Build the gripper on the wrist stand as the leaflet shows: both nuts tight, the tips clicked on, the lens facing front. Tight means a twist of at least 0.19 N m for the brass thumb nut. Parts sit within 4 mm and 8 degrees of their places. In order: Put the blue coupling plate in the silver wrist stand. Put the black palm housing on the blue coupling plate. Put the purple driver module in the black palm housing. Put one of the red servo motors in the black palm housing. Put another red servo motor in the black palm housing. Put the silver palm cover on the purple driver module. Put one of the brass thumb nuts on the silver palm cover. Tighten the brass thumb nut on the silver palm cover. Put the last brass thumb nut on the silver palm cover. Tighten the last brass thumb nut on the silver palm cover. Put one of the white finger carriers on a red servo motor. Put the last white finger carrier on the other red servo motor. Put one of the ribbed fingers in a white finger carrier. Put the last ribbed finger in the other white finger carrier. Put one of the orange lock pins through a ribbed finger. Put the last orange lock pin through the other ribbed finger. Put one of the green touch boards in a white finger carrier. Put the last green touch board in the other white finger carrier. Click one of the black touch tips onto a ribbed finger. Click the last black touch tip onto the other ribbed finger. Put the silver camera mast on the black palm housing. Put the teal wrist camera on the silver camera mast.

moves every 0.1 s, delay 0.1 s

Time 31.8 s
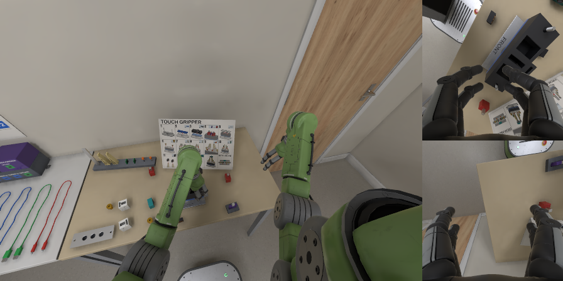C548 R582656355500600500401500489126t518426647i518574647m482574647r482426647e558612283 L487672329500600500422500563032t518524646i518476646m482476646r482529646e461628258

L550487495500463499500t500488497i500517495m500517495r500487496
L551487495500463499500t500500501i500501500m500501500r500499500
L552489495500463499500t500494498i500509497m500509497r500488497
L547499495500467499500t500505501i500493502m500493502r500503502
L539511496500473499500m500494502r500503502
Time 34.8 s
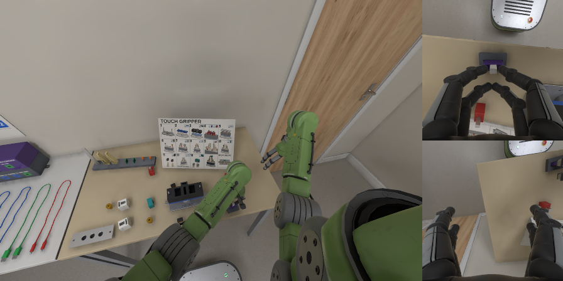C548 R582655355500600500401500489126t518426647i518574647m482574647r482426647e558612283 L527691325500600500404500471014t518516646i518485646m482492647r482506647e479623265

Lm500502500
Lt500493497i500510496m500513494r500487494
L499498498t500483492i500523488m500525486r500474485
L499491498t500479489i500529483m500531480r500468479
L500484499i500527485
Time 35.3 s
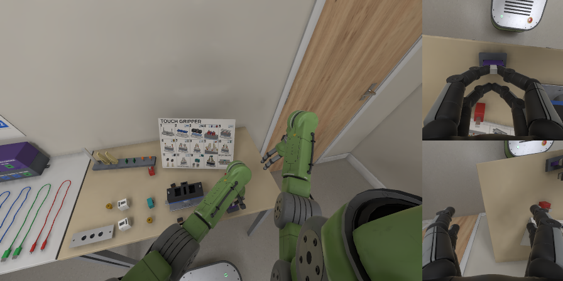C548 R582655355500600500401500489126t518426647i518574647m482574647r482426647e558612283 L527691325500600500404500471006t518512645i518490645m482494646r482504646e479623265

L500482499t500481491r500470480
L499483499
L499489499
hold
L499499499
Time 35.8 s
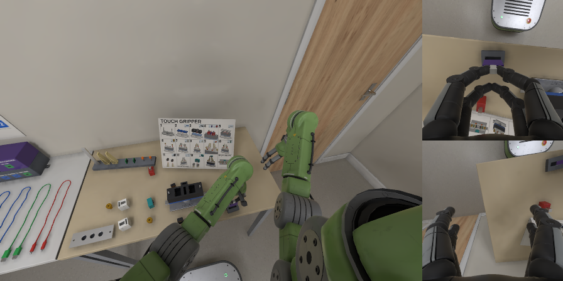C548 R582655355500600500401500489126t518426647i518574647m482574647r482426647e558612283 L528684325500600500404500471006t518512645i518490645m482494646r482504646e479621265

hold
L499497499500499500500
L496488499500497500500
L491479499500494500500
L477474501500486500500
L463472503499476500500
